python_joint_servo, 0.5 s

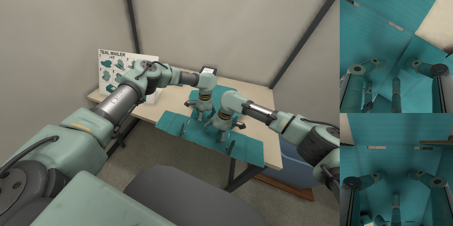R joints 78 10 -94 72 110 -97 -59, 548 -22 18, 0 0 -100, -88 48 0, 56, tips 0 -36 147, 31 18 147, -32 17 147. L joints 89 12 -112 61 124 -74 -57, 619 69 39, 5 -12 -99, 54 84 -7, 45, tips 0 32 146, 26 -15 145, -26 -15 145. Torso joints 339. Base. Camera 95 33 594, 62 29 -73, 42 -91 0
right.servo_j([1.359, 0.181, -1.637, 1.262, 1.916, -1.689, -1.025])
right.gripper.move(0.056)
right.move_thumb(0.000, -0.036, 0.147)
right.move_index(0.031, 0.018, 0.147)
right.move_middle(-0.032, 0.017, 0.147)
left.servo_j([1.549, 0.217, -1.953, 1.057, 2.160, -1.300, -0.987])
left.gripper.move(0.045)
left.move_thumb(0.000, 0.032, 0.146)
left.move_index(0.026, -0.015, 0.145)
left.move_middle(-0.026, -0.015, 0.145)
torso.move(0.339)
base.move(0.000, 0.000, 0.000)

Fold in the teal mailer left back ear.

right.servo_j([1.335, 0.178, -1.642, 1.250, 1.886, -1.669, -1.039])
right.gripper.move(0.066)
right.move_thumb(0.000, -0.037, 0.148)
right.move_index(0.032, 0.015, 0.148)
right.move_middle(-0.043, 0.024, 0.149)
left.servo_j([1.602, 0.282, -1.941, 1.123, 2.212, -1.405, -1.033])
left.gripper.move(0.056)
left.move_thumb(0.000, 0.036, 0.146)
left.move_index(0.031, -0.017, 0.146)
left.move_middle(-0.031, -0.018, 0.146)
